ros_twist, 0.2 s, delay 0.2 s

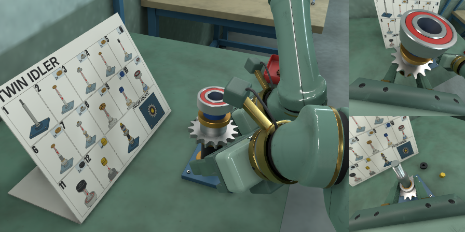R 506 -44 131, 62 -45 -64, -58 -81 0, 35. L 521 197 243, 53 -55 -65, -72 -70 0, 42. Base. Camera 529 591 610, 10 -80 -60, -99 -12 0

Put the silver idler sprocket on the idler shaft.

right_twist: {linear: {x: -0.002, y: -0.005, z: -0.101}, angular: {x: 0.00, y: 0.00, z: 0.00}}
right_gripper: {position: 0.025}
left_twist: {linear: {x: 0.000, y: 0.000, z: 0.000}, angular: {x: 0.00, y: 0.00, z: 0.00}}
left_gripper: {position: 0.032}
cmd_vel: {linear: {x: 0.000, y: 0.000}, angular: {z: 0.00}}
